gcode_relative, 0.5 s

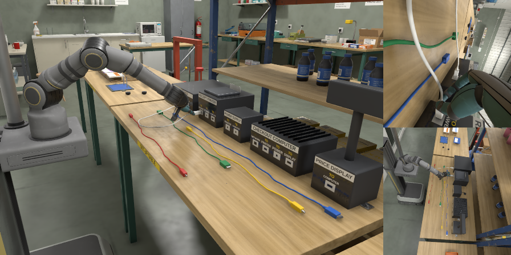R 633 -44 40, 79 6 -62, -5 100 4, 0, tips 15 31 103, 15 46 105, 5 37 57. Base. Camera 67 -1182 444, 41 84 -35, 90 -44 0

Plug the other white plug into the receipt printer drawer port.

G91 G1 X8.8 Y0.2 Z0.0
M100 (thumb) 0.2 5.6 -3.3
M100 (index) 0.7 -5.0 -3.9
M100 (middle) 0.0 1.1 -2.4
M100 (base) -0.3 0.0 0.0
